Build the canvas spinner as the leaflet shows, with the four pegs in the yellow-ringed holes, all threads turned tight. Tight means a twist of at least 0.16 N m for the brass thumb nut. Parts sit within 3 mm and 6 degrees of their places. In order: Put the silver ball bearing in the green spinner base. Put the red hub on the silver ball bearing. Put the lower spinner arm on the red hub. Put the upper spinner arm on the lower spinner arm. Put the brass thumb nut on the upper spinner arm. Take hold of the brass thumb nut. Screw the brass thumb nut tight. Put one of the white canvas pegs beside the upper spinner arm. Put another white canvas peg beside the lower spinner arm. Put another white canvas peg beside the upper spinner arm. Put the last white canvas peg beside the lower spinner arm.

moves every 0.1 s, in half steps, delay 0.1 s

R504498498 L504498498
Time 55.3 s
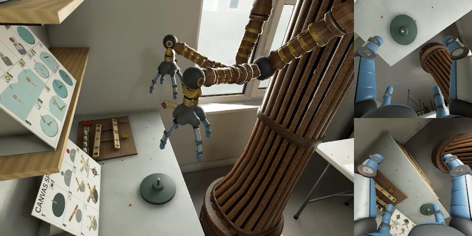C533 R497639547500600500541500409195t500390679i609500679m500609679r391500679e595602537 L520639423500600500459500591195t500610679i610500679m500390679r390500679e607575481

B500498502
B501492508
R502498500 B501485516
B502477523
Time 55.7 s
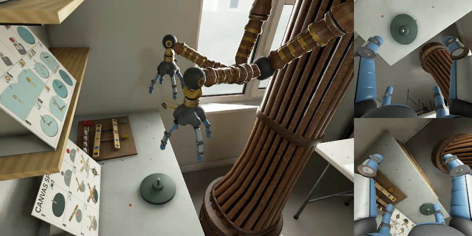C533 R495638546500600500542500409195t500390679i609500679m500609679r391500679e594602538 L520639423500600500458500591195t500610679i610500679m500390679r390500679e606575482

B503470530
B503464537
B504459542
B505455547
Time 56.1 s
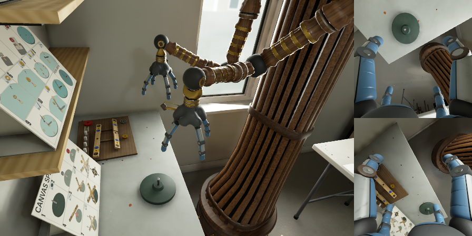C533 R483639543500600500551500414195t500390679i609500679m500609679r391500679e583602544 L520639423500600500449500586195t500610679i610500679m500390679r390500679e601575489

B506451551
L502500498 B506448553
B506447555
B506447555
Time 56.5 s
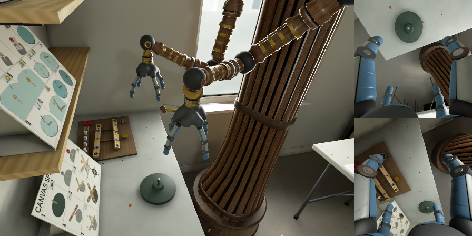C533 R464639534500600500564500423195t500390679i609500679m500609679r391500679e564602551 L521639422500600500436500577195t500610679i610500679m500390679r390500679e590575499

B506447554
B506449553
B505452550
B504456546
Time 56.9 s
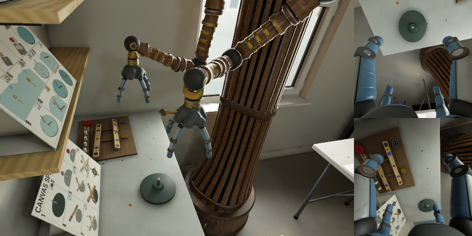C533 R447639522500600500576500435195t500390679i609500679m500609679r391500679e542602555 L521639421500600500424500565195t500610679i610500679m500390679r390500679e576575509

B504460541
B504466535
B503472529
B502479522
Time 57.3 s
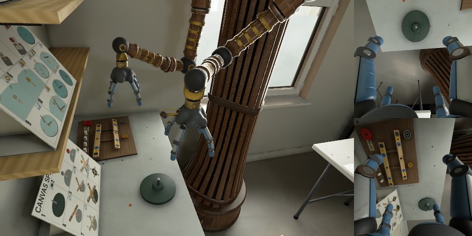C533 R436639512500600500583500445195t500390679i609500679m500609679r391500679e525602556 L521639420500600500417500555195t500610679i610500679m500390679r390500679e565575514

B501486514
B500494506
hold
hold
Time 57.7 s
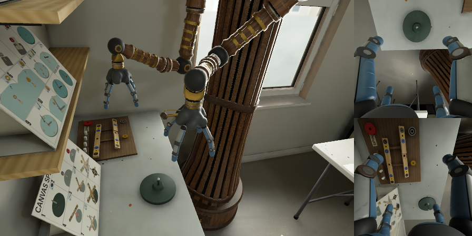C533 R432639508500600500585500448195t500390679i609500679m500609679r391500679e519602556 L522639420500600500415500552195t500610679i610500679m500390679r390500679e561575516

hold
hold
hold
R502500502 L502500502
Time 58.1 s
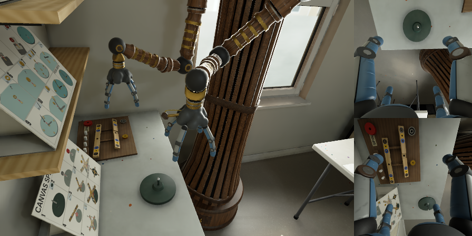C533 R433639508500600500585500448195t500390679i609500679m500609679r391500679e519602556 L522639419500600500415500552195t500610679i610500679m500390679r390500679e561575516

R504506500e498508498 L504508500e498508496
R506518500e496522498 L506520500e498520496
R506530500e496534498 L506530500e496532496
R502540500e496540498 L504540500e498538496
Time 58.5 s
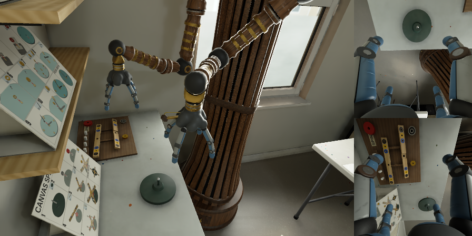C533 R433642508500600500585500448195t500390679i609500679m500609679r391500679e519604556 L522643420500600500415500552195t500610679i610500679m500390679r390500679e561577516

R502548500e498540498 L502548500e500542496
R502546502e498540498 L502548500e500540496
R504540500e498540498 L502542502e498538496
R504538500e496540498 L504538502e498538498
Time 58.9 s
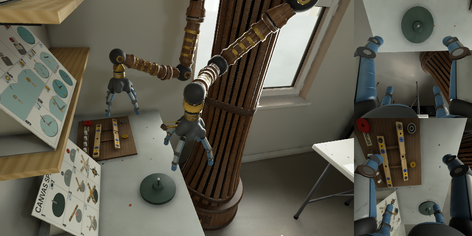C533 R433653508500600500585500448195t500390679i609500679m500609679r391500679e520613556 L522653419500600500415500552195t500610679i610500679m500390679r390500679e562586516

R504538500e496540498 L504538500e498538498
R502538502e496540498 L504538500e498538496
R502538500e496540498 L502538500e498538496
R502534500e496540498 L502536500e496538496
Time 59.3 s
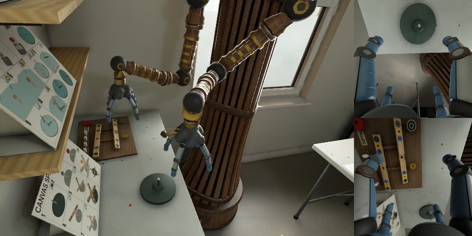C533 R433662508500600500585500448195t500390679i609500679m500609679r391500679e520622556 L522662419500600500415500552195t500610679i610500679m500390679r390500679e562595516

R502538500e496540498 L502538502e498538498
R504538500e496540498 L504538502e498538498
R504538502e498540498 L504540500e498540496
R502536502e496540498 L502538500e496538496
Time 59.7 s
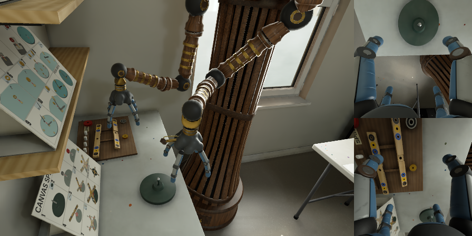C533 R433671508500600500585500448195t500390679i609500679m500609679r391500679e520631556 L522671420500600500415500552195t500610679i610500679m500390679r390500679e562604516

R502538500e496540498 L502538500e496538498
R502536500e496540496 L504536500e498538498
R504530500e494540496 L504530502e496538498
R504518500e494532496 L502520502e494530498
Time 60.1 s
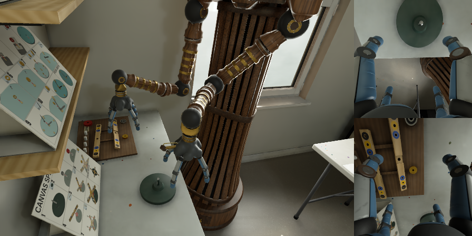C533 R433679508500600500585500448195t500390679i609500679m500609679r391500679e520640556 L522680419500600500415500552195t500610679i610500679m500390679r390500679e561613516

R502506502e494516496 L502508500
hold
hold
hold
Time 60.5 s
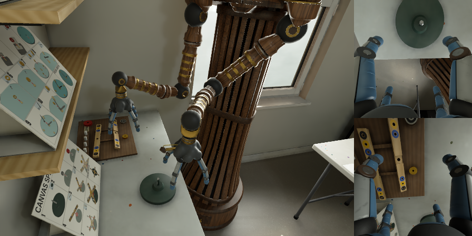C533 R433681508500600500585500448195t500390679i609500679m500609679r391500679e519644556 L522681419500600500415500552195t500610679i610500679m500390679r390500679e561617516

hold
R499500516t500502500i498500500m500498500r502500500 L515500485
R495502534500502500500t500508500i492500500m500492500r508500500 L526500470
R487504559500504500500t500512500i488500500m500488500r512500500 L535498461
R482506583500504500500t500511500i489500500m500489500r511500500 L539498457
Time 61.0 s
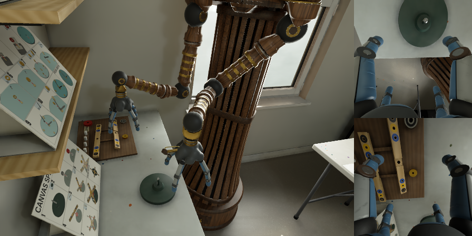C533 R432681512500600500585500447193t500394679i606500679m500606679r394500679e520645557 L525682416500600500415500552195t500610679i610500679m500390679r390500679e561618514

R479508595500506500500t500508500i489500500m500489500r511500500 L546500453
R478508599500506502500t500505500i489500500m500489500r511500500 L550500450
R476508600502506502500t500505500i489500500m500489500r511500500 L554500448
R477508597502506500500t500506500i489500500m500489500r511500500 L560500446
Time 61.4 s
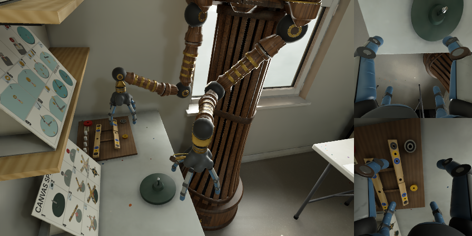C533 R427683532500600499583499444165t500406679i591500679m500591679r409500679e522645561 L534682405500600500415500552195t500610679i610500679m500390679r390500679e561619505

R480506583t500507500i489500500m500489500r511500500 L564498445
R485506567502504502500t500508500i489500500m500489500r511500500 L566498445
R490504547502504502500t500509500i489500500m500489500r511500500 L570500447
R498502528t500509500i489500500m500489500r511500500 L574500449e507502454
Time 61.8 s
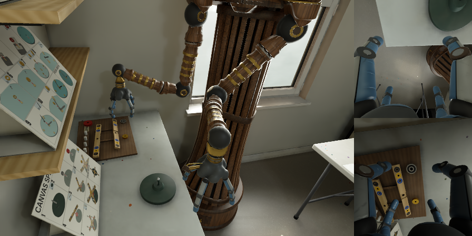C533 R422685550500600500581500441144t500414679i578500679m500578679r422500679e521645562 L547681393500600500415500552195t500610679i610500679m500390679r390500679e563620495

R501500512t500509500i488500500m500488500r512500500 L576500452
R502500504500498500500t500509500i488500500m500488500r512500500 L578500454
Rt500509500i488500500m500488500r512500500 L579500458
R502498500502502502500t500511500i487500500m500487500r513500500 L577498462
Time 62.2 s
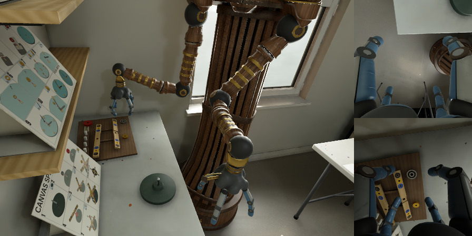C533 R421686554500600500581500441118t500426679i564500679m500564679r436500679e521645562 L564682382500600501415500552195t500610679i610500679m500390679r390500679e566621485

R502498500502504502500t500512500i487500500m500487500r513500500 L577498466
R504498500500504500500t500512500i487500500m500487500r513500500 L577500468
R502498500500500500500t500513500i487500500m500487500r513500500 L572500471
R502498500t500513500i489500500m500489500r511500500 L568498475e515500467
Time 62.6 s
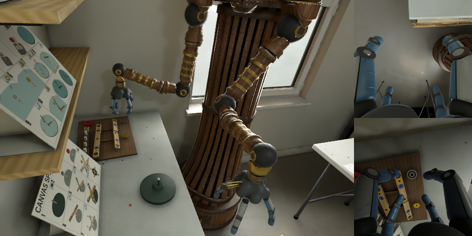C533 R421686554500600500580500440089t500440679i549500679m500549679r451500679e521645562 L580682373500600500415500552195t500610679i610500679m500390679r390500679e571623476

R502498500500496500500t500513499i494500499m500494499r506500499 L564498481e512498471
Rt500513499i496500499m500496499r504500499 L559500484
Rt500503499i494500498m500494498r506500498 L553500486
R504498502500502500500t500504498i488500496m500488496r512500496 L545498489
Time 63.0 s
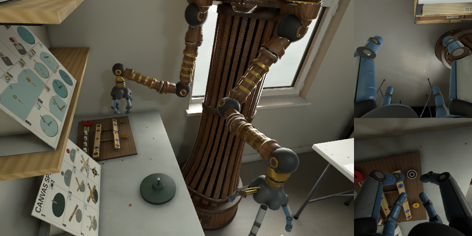C533 R421686554500600500581500441062t500457679i539500679m500539679r461500679e521645562 L594682368500600500415500552195t500610679i610500679m500390679r390500679e574623470

Rt500503500i500500501m500500501r500500501 L527500494
R502498500t500504500i498500500m500498500r502500500 L510500499
Rt500508498i493500497m500493497r507500497
Rt500501501i504500501m500504501r496500501
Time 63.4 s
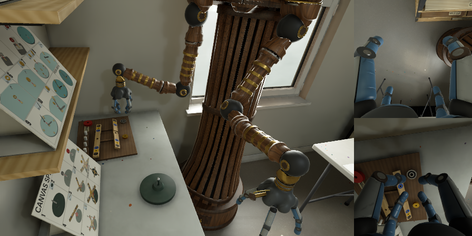C533 R421686554500600500580500441053t500461678i534500678m500534678r466500678e521645562 L600682366500600500415500552195t500610679i610500679m500390679r390500679e576624467

hold
Ri508500503m500508503r492500503
R504496500 L504500502
R506496500 L506500502
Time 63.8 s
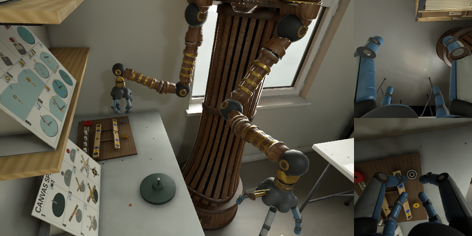C533 R421686554500600500580500441054t500462679i537500679m500537679r463500679e521645562 L600682367500600500415500552195t500610679i610500679m500390679r390500679e576624467

hold
L504498500
hold
hold
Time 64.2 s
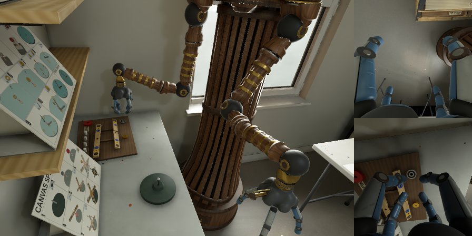C533 R422686554500600500581500441055t500462679i537500679m500537679r463500679e521645562 L600681367500600500415500552195t500610679i610500679m500390679r390500679e576624467

R500514502
R498532504500498500500
R496552504500496502500
R496566504500496502500
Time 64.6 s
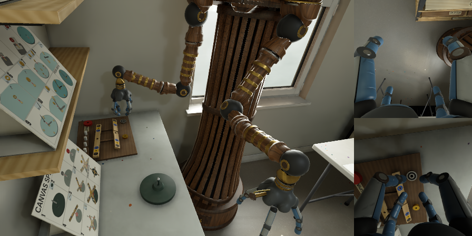C533 R421691554500600501581500442055t500462679i537500679m500537679r463500679e521645562 L600681367500600500415500552195t500610679i610500679m500390679r390500679e576624467

R498570504500496500500
R500564502498496502500
R502546500498496502500
R504528502
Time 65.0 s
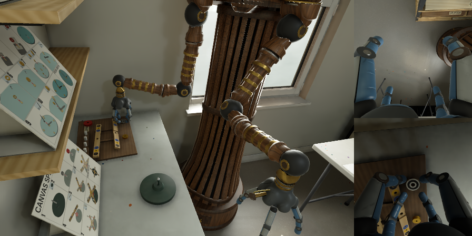C533 R420706555501600500583499444055t500462679i537500679m500537679r463500679e523645563 L600681367500600500415500552195t500610679i610500679m500390679r390500679e576624467

R502512502
hold
hold
R502500500500498500500t500503500i497500500m500497500r503500500
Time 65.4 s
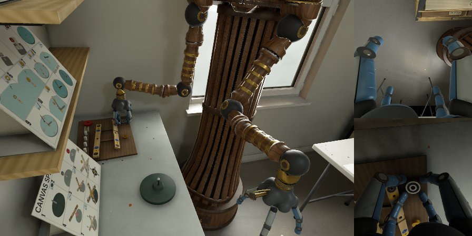C533 R420708555500600500583500445055t500463679i537500679m500537679r463500679e523645563 L600682367500600500415500552195t500610679i610500679m500390679r390500679e576624467

R502498500t500505500i495500500m500495500r505500500
hold
Rt500505500i495500500m500495500r505500500
R504498502500502500500t500505500i495500500m500495500r505500500
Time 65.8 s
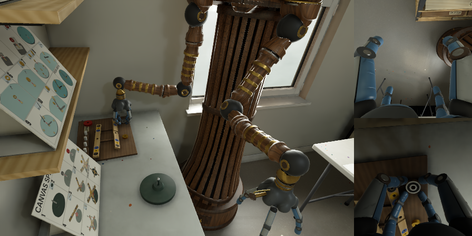C533 R420708555500600500584500445046t500467679i533500679m500533679r466500679e523645563 L600682367500600500415500552195t500610679i610500679m500390679r390500679e576624467

R504498502500504500500t500505500i495500500m500495500r506500500
Rt500505500i495500500m500495500r506500500
R502500500500498500500t500500499i494500500m500495500r506500500
R502500500t500499500i499500500m500498500r506500500
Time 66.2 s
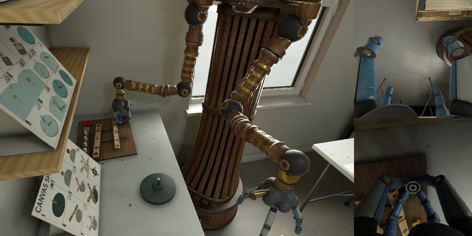C533 R420708555500600500583500444036t500472679i529500679m500528679r472500679e524645563 L600681367500600500415500552195t500610679i610500679m500390679r390500679e576624467

Rt500504499i495499498m500495498r505500498
Rt500510496i487500493m500488493r512500493
Rt500515493i479500489m500480489r519500489
R502496502t500515492i478500488m500479488r521500488
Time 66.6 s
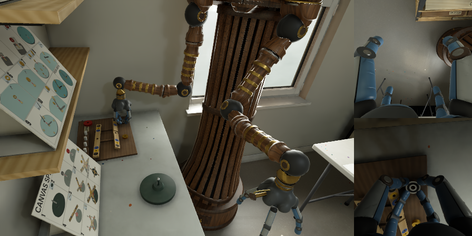C533 R420708555500600500583500445034t500473679i528500679m500526679r474500679e524645563 L600682367500600500415500552195t500610679i610500679m500390679r390500679e576624467

R502484502i479500489m500480489
R502466500t500514493m500480490
R504440496500506500500
R507420490500514500500
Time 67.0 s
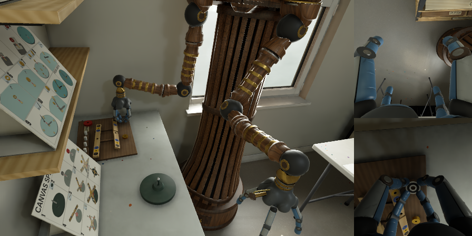C533 R420703555500600500583500444033t500473678i527501679m500526678r475500678e523645563 L600681367500600500415500552195t500610679i610500679m500390679r390500679e576624467

R516422471500522500500
R528434450500526500500r519501490
R539454431500528500500
R546472417500530498500
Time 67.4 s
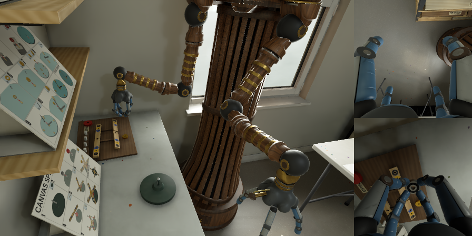C533 R424688547499600500572501431033t500474678i527501679m500526678r475500678e524645563 L600681367500600500415500552195t500610679i610500679m500390679r390500679e576624467

R551486410500532498500
R549494407500532498500
R551496410498532498500
R551498410498532500500
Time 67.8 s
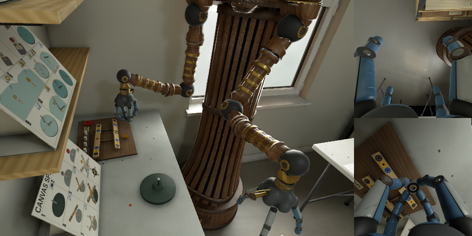C533 R435685527500600501553501415033t500474678i527501679m500526678r475500678e527645563 L600682367500600500415500552195t500610679i610500679m500390679r390500679e576624467

R551498410498530500500
R549498409498530500500
R549498407498530498500
R549498407498530498500
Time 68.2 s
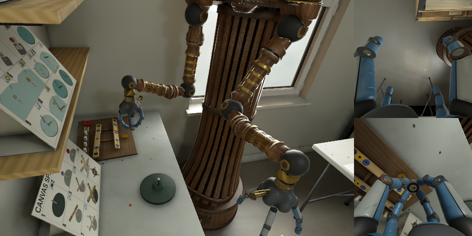C533 R445685506499600501531501405033t500474678i527501679m500526678r475500678e529645562 L600681367500600500415500552195t500610679i610500679m500390679r390500679e576624467

R549498411498532500500
R551498412498532500500
R551498410498530500500
R549498411498530500500
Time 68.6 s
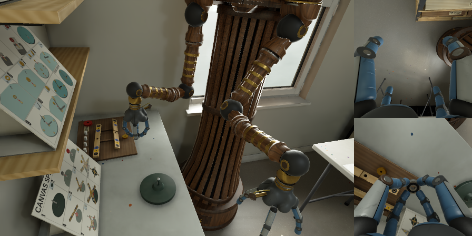C533 R456685485499600501507501400033t500474678i527501679m500526678r475500678e526645558 L600682367500600500415500552195t500610679i610500679m500390679r390500679e576624467

R549498411498532500500
R549498411498532498500
R549496411498530498500t500515493r519501491
R549496411498530500500
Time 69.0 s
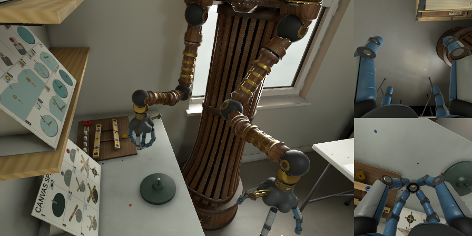C533 R467686465500600501482501402033t500474678i527501679m500526678r475500678e522644550 L600682366500600500415500552195t500610679i610500679m500390679r390500679e576624467

R549498411498532500500
R549498409498532500500
R547498409498530500500
R549498411498530500500e474482440
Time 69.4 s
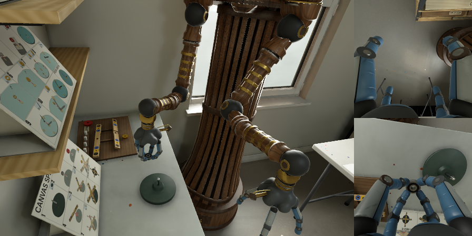C533 R477686444500600501459501409033t500474678i527501679m500526679r474500679e517642539 L600682366500600500415500552195t500610679i610500679m500390679r390500679e576624467

R549498413498530500500
R544500417496530500500
R540504427496526500500
R532508442498520498500
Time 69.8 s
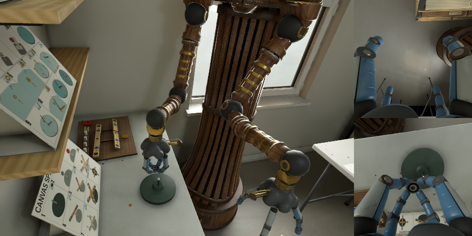C533 R488686425499600501439501421033t500474678i527501679m500526679r474500679e513637525 L600682366500600500415500552195t500610679i610500679m500390679r390500679e576624467

R521508463498514498500
R509508483496508500500
R502504494
R500500502
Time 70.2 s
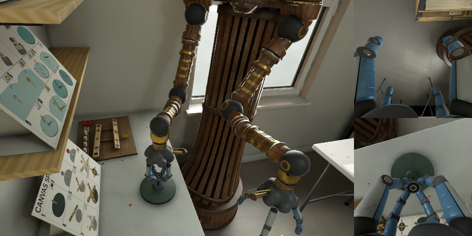C533 R492689417500600501432500427033t500474678i527501679m500526679r474500679e512634518 L601682366500600500415500552195t500610679i610500679m500390679r390500679e576624467

hold
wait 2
Rt500515492
R500498502
R498498504
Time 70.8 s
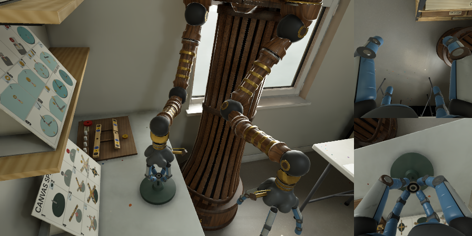C533 R492689417500600500432500427033t500474678i527501679m500526679r474500679e512635519 L601682366500600500415500552195t500610679i610500679m500390679r390500679e576624467

hold
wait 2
R500500504
R499504508
R501506508
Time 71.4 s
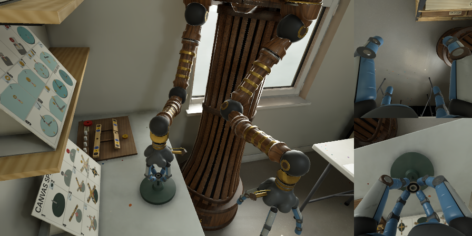C533 R491689418500600500432500427033t500474678i527501679m500526679r474500679e512635519 L601682366500600500415500552195t500610679i610500679m500390679r390500679e576624467

R502506506
R500508504
R500510502
R500508502t500516492i480500490r518500491
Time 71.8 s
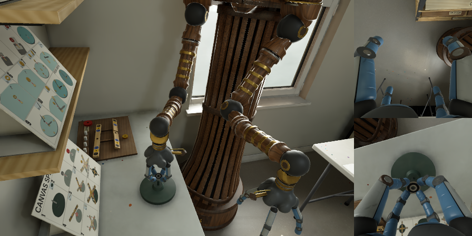C533 R491691419500600500432500427033t500474678i527501679m500526679r474500679e513635520 L601682366500600500415500552195t500610679i610500679m500390679r390500679e576624467

R502508502
R502508502
R500508502
R500510502
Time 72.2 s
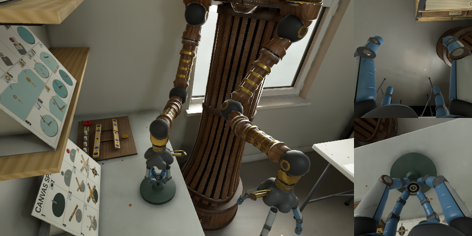C533 R492693419500600500432500427033t500474678i527501679m500527679r474500679e513635520 L601682366500600500415500552195t500610679i610500679m500390679r390500679e576624467

R500510502
R500508502
R500508502
R500508502
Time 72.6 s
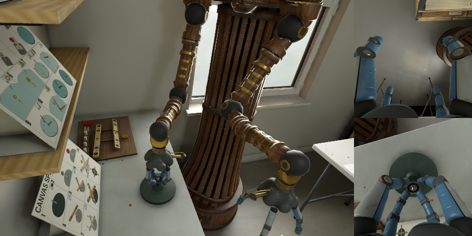C533 R491696419500600500432500427033t500474678i527501679m500527679r474500679e513635520 L601682366500600500415500552195t500610679i610500679m500390679r390500679e576624467

R502508502
R502508502
R500510502
R500510504
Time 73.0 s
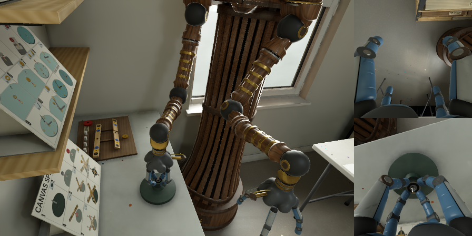C533 R492698418500600500432500427033t500474678i527501679m500527679r474500679e513636521 L601682366500600500415500552195t500610679i610500679m500390679r390500679e576624467

R500508502
R500508502
R500508502
R500508502
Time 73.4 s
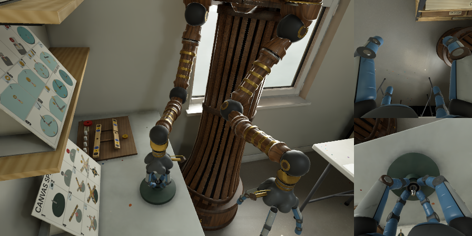C533 R491701419500600500432500427033t500474678i527501679m500527679r474500679e513636521 L601682366500600500415500552195t500610679i610500679m500390679r390500679e576624467

R502508502
R502506502t500516491i480500490m501480489r518501491
R500502502
hold
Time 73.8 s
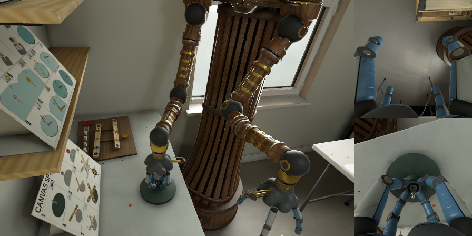C533 R492703419500600500432500427033t500474678i527501679m500527679r474500679e513636521 L601682366500600500415500552195t500610679i610500679m500390679r390500679e576624467

hold
R500502502500502500500t500508496i490500496m500489496r509500496
R500502502500504500500t500499500i499500500m500499500r501500500
R500500502500504500500i501500500m500501500r499500500
R500502502500504500500t500499500i501500500m500502500r498500500
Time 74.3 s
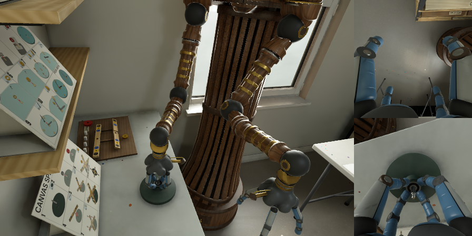C533 R491703419500600500431500428034t500473678i528501679m500527679r474501679e513636521 L601682366500600500415500552195t500610679i610500679m500390679r390500679e576624467

R500500502t500499499i502500499m500502499
R500494502t500498500i502500500m500502500r498500500
R500478502t500491500i509500500m500508500r491500500
R500462504t500486500i513500500m500513500r486500500
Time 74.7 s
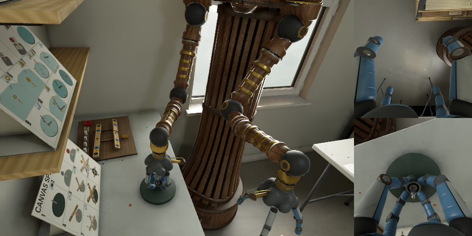C533 R491703418500600500429500429039t500471678i530501679m500530678r472501679e513636521 L601682366500600500415500552195t500610679i610500679m500390679r390500679e576624467

R502444504t500488500i511499500m500512500r487499500
R498434504i507499500
R485442515502506500500
R467460534502512500500
